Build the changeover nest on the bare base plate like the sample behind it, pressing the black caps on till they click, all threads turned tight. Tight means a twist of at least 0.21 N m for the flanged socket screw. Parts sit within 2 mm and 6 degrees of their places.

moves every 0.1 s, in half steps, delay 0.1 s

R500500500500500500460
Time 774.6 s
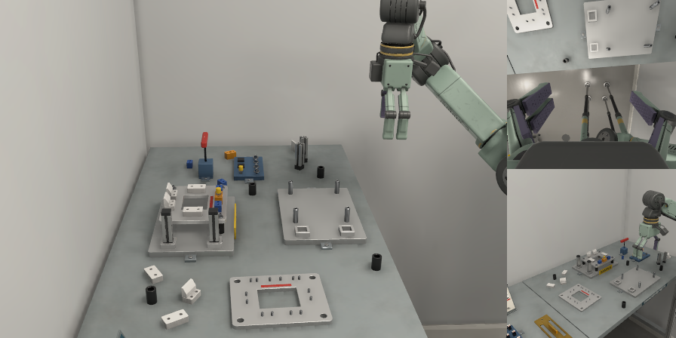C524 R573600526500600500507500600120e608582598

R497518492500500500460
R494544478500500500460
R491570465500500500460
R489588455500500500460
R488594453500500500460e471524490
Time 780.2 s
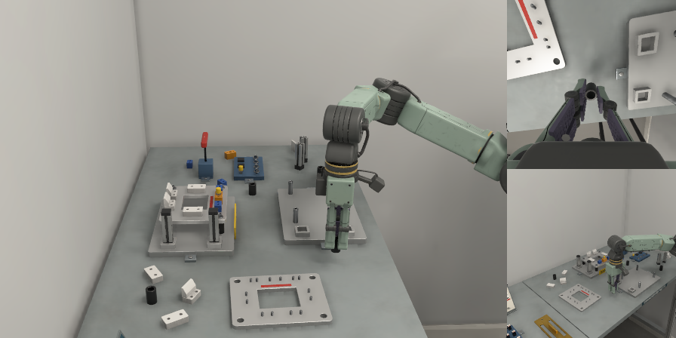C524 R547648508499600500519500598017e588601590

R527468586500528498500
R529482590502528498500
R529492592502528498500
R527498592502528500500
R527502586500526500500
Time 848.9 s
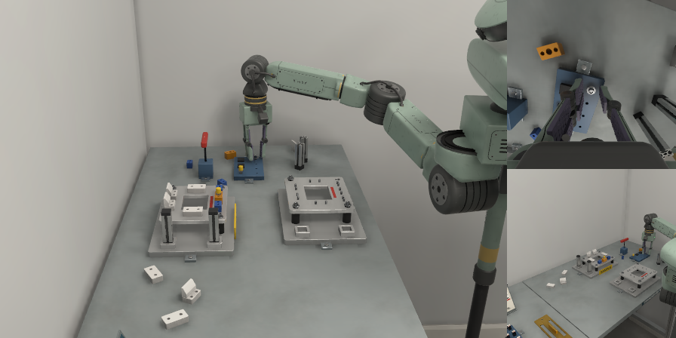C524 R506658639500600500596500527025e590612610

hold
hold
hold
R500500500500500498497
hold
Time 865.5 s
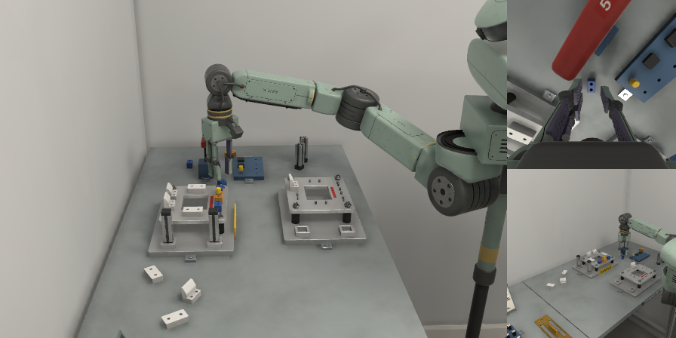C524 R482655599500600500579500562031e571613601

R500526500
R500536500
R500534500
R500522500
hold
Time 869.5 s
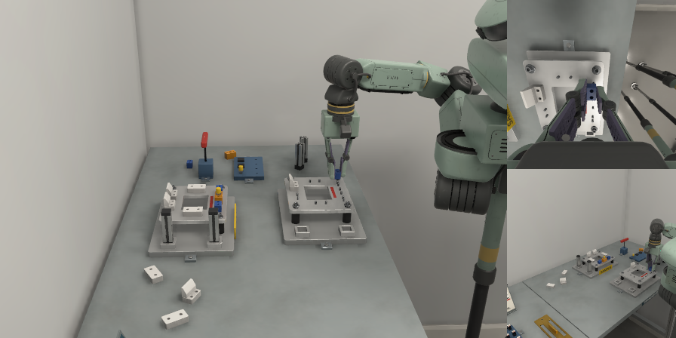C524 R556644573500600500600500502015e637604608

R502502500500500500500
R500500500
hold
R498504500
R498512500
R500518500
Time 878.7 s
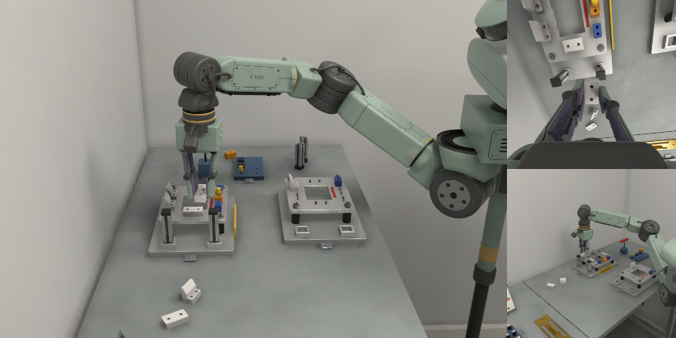C524 R480628519499600501598501479023e550590571

R569500568500540498500
R569500564500538498500e559504567
R569502566500538498500e559518569
R569502566500538498500e565514564
R567500564500538498500
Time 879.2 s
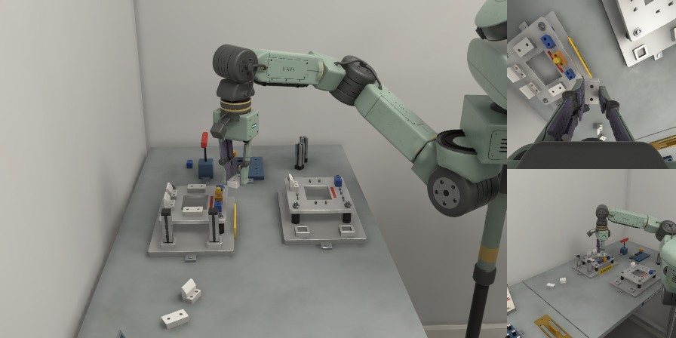C524 R498628536500600501585501447023e567591589

R569500564500538498500
R569500566500540500500
R567500564500538500500
R567500564500538498500
R567500564500538498500
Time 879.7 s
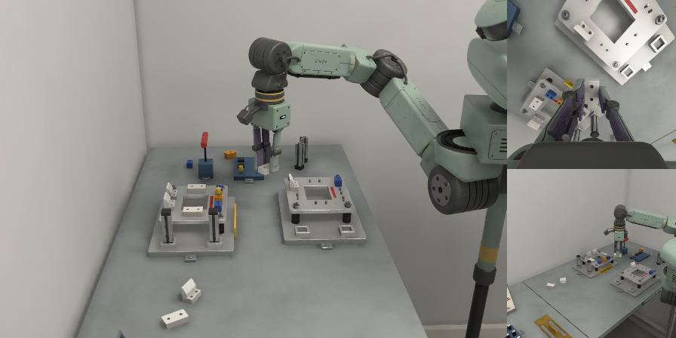C524 R516628552499600501562501421023e588590600

R569500566500538498500e581518534
R569500566500538498500e573534535
R567504566500538498500e576530528
R562516560500538498500
R560530555500536500500e590504506
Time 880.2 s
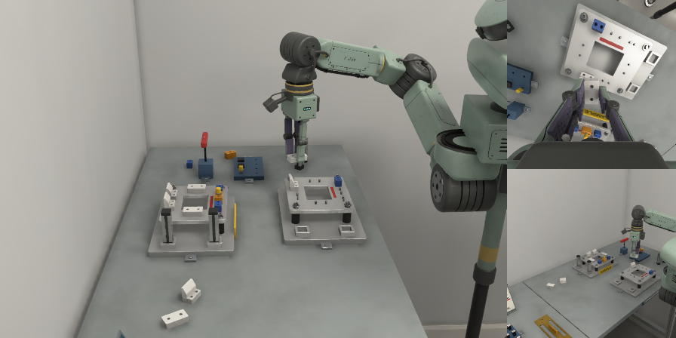C524 R533629568500600500532500405023e610595608

R548548544500534500500e579506502
R537558535500532498500
R523560523500530498500
R514554516500526500500
R509534507
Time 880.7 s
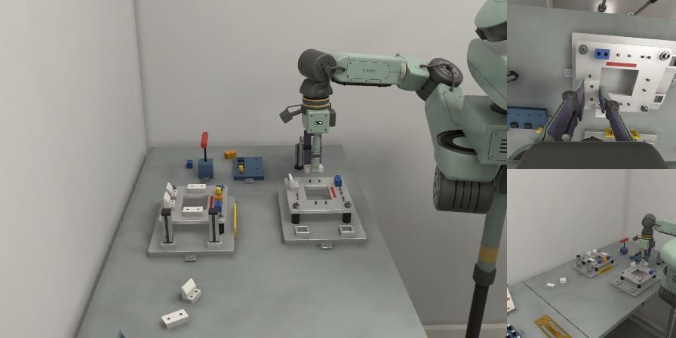C524 R542643577501600500504500400023e624599609

hold
hold
hold
R500504500
R500508500
R500510500
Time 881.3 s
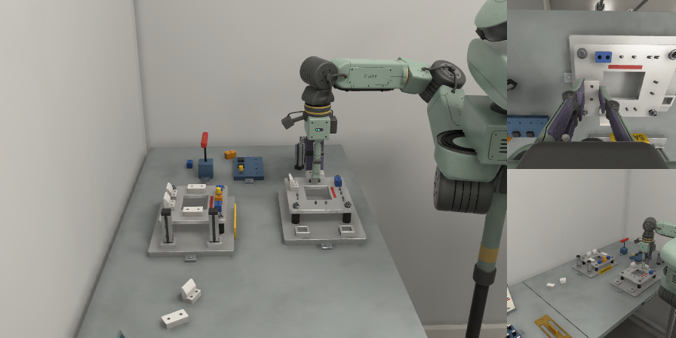C524 R542645577500600500503500400023e625600609

R498510500
R500514500
R500514500
R500512500
hold
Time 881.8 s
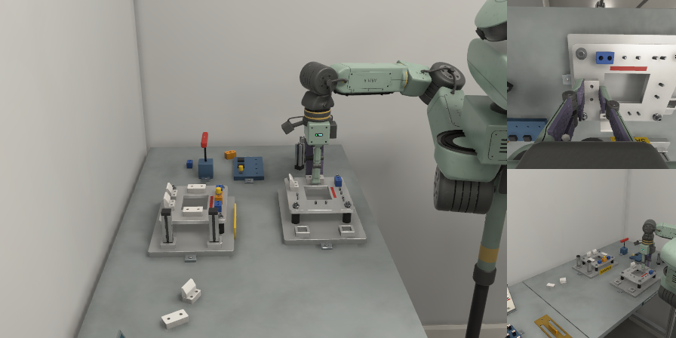C524 R542649577500600500503500400023e625601609

hold
R500500500500502500510
hold
hold
hold
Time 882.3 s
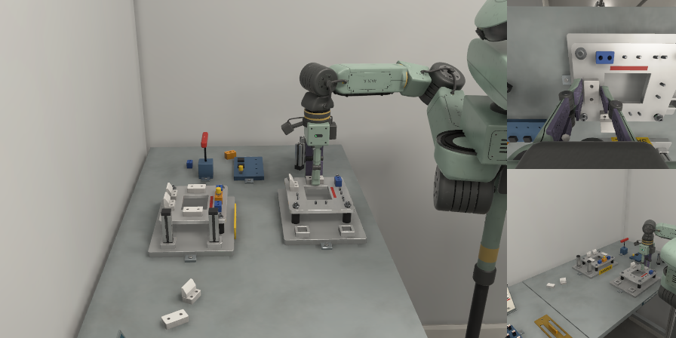C524 R542649577500600500502500400033e625601609

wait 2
R500492500
R500486500
R500480500
R498474498500498500505
R490458487500492500500
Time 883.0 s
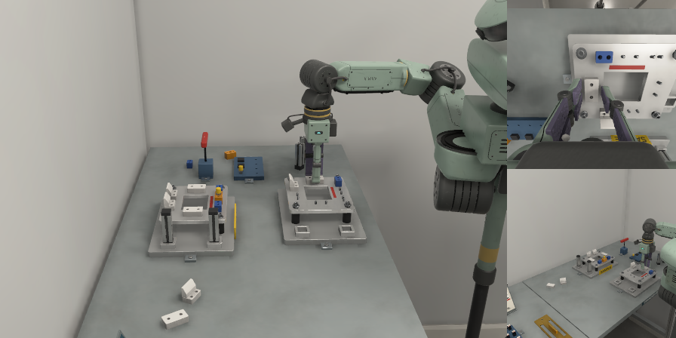C524 R542645577500600500502500400033e625599609

R480444470500484500500
R465452446502478500500e433482497
R450472424500474500500e403500501
R440490411500474500500e389504496
R437498407500474500500
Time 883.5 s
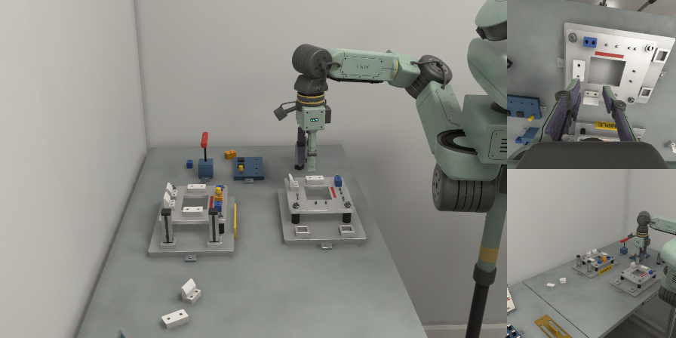C524 R534635565500600501519501402038e607596608

R440502409500474500500
R440502409498474500500
R438500409498474500500
R440500411500474502500
R440500409500474502500
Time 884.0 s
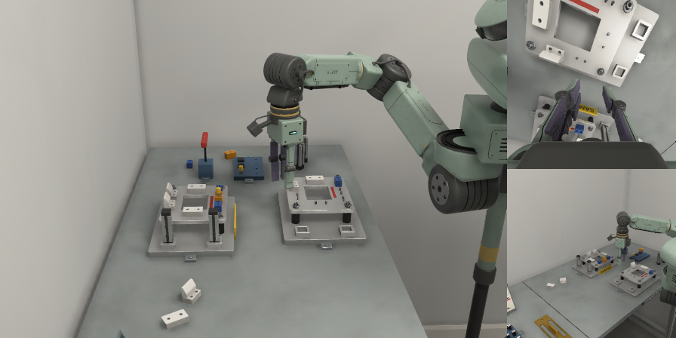C524 R518635541501600501541500409038e581593599

R440502409498474502500
R437500407498474500500
R438500409500474500500
R438500409500474502500
R440502411498474502500
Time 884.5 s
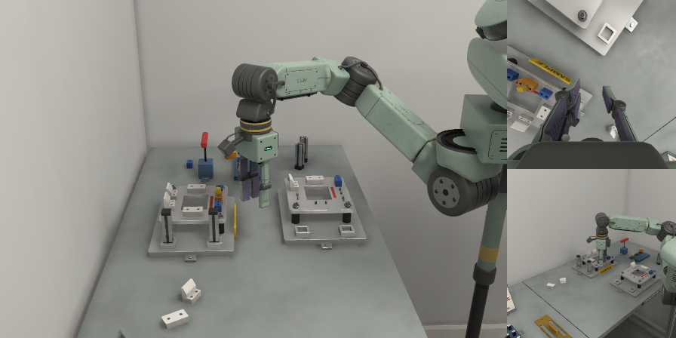C524 R502635518501600501561500421038e558592582

R438502409498474502500
R440504411498474502500
R440512413498474502500
R443520417498476502500
R448530424500478502500
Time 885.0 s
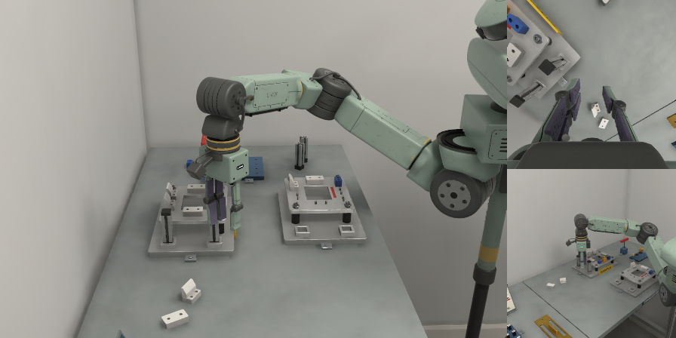C524 R487637495501600500577500437038e541595561

R455534435500480502500
R461540447500480502500
R463546452498482500500
R468548458498484500500
R475542465500486502500
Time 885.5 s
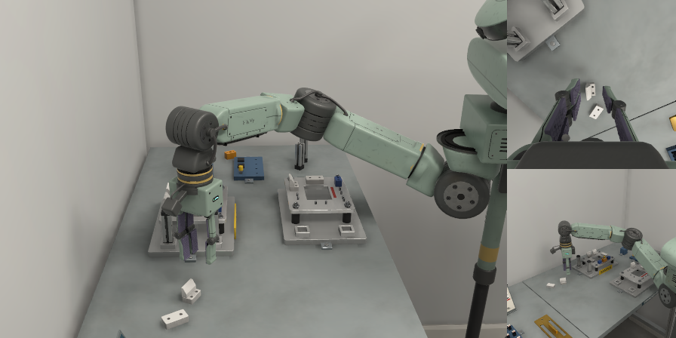C524 R476647479501600500587499451038e533602546

R487526481500490502500
R495510495
hold
hold
R500512498
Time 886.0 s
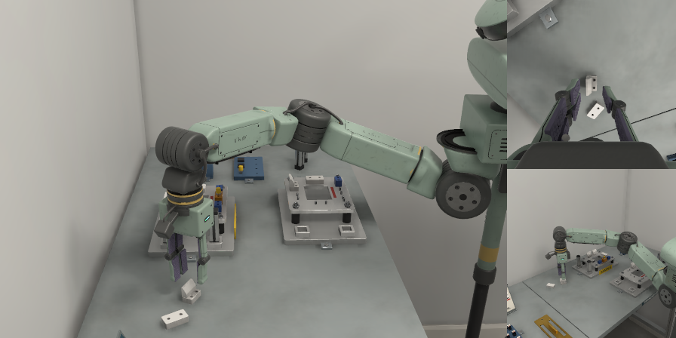C524 R474651476500600501590500456038e532604543

R500526498498502500500
R500534498
R500536500
R500534500
R500532502
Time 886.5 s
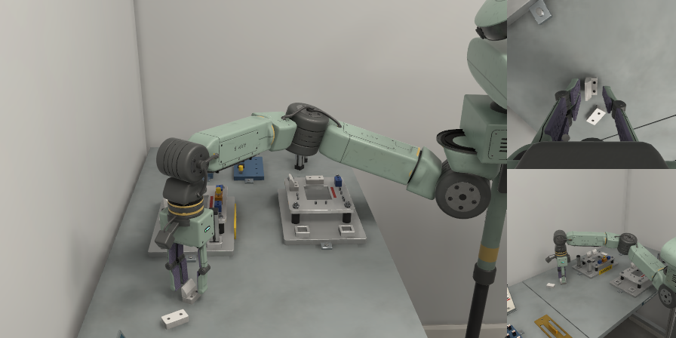C524 R474658475500600500590500456038e531608545

R500520500
hold
R500500500
R500500502500500500462
hold
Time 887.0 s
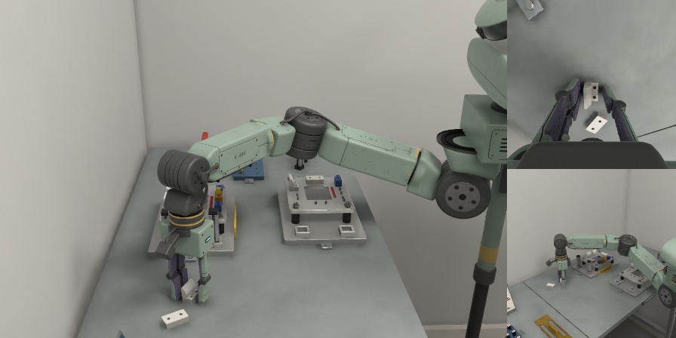C524 R474662475500600500590500456038e531609545

hold
hold
hold
hold
hold
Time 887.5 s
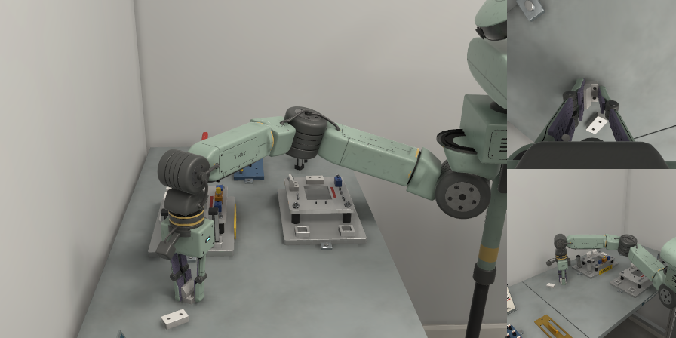C524 R474662475500600500590500456021e531609545

hold
hold
hold
R500494500
R500488500
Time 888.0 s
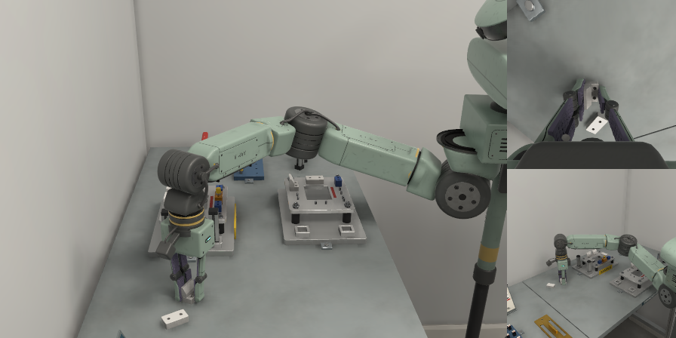C524 R474662475500600500590500456021e531609545

R500484498
R502482502
R513466519500496500500
R528448541500490500500
R540436559500488500500
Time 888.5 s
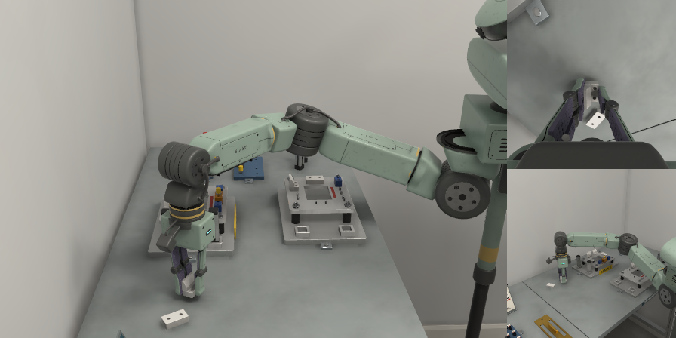C524 R475656478500600500590500457021e533605549

R547436568500486500500
R553442578502486498500
R557452581502486498500
R560466587500486498500
R562476591500484498500
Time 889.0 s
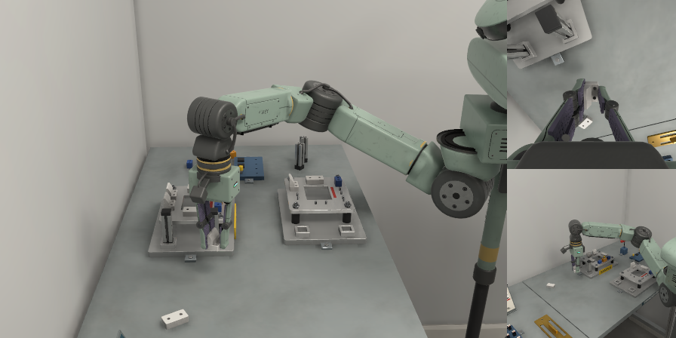C524 R488641496499600500595501468021e544598569

R565488592500484498500
R565494592502484498500
R563500593502486498500
R563500593502486498500
R565502594500486498500
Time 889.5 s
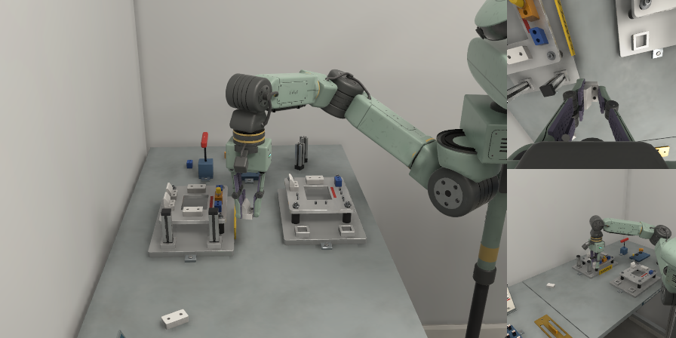C524 R504639520499600500598501481021e562600590

R565500592500486498500
R565500594500484498500e591514561
R562502591500484498500e600502551
R558508585500486498500e597504544
R555516580502488498500e599496535
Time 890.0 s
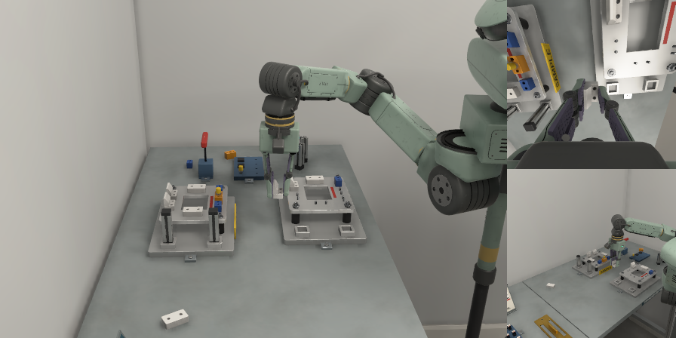C524 R521639543499600499600501494021e586603605

R543526563502490498500e580502526
R532532544502492500500e555514519
R515524522500494500500e526518513
hold
hold
